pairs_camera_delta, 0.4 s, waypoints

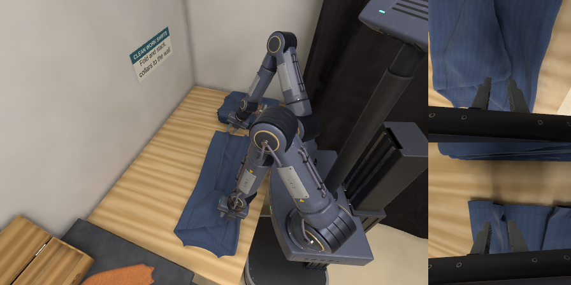R 97 -69 1296, -34 51 79, 90 41 13, 26. L 51 302 946, -22 57 79, 94 34 2, 26. Base. Camera 980, -5 -67 -74

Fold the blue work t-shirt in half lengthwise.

R: position x=+4 y=-20 z=-44 rotation rx=+0.1 ry=-3.6 rz=-25.8 | L: position x=-24 y=-78 z=+0 rotation rx=+1.2 ry=-9.0 rz=-22.5 | base forward=+0 left=+0 turn_left=+0.0
